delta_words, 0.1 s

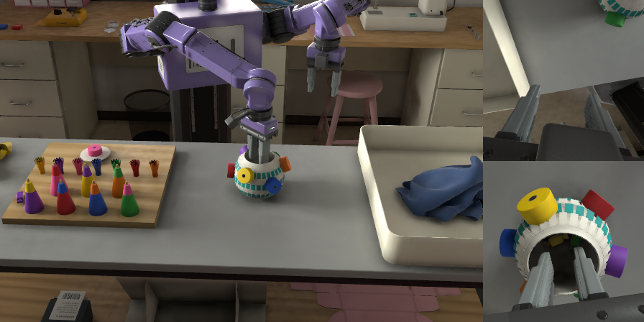R 49 825 1339, 0 100 1, -70 -1 72, 28. L 230 684 1469, 0 100 0, -91 0 42, 58. Base. Camera 940, 0 53 85, 100 0 0

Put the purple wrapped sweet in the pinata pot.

R left 32 up 55 away 3 cw 7 tipleft 2 L right 0 B500500500
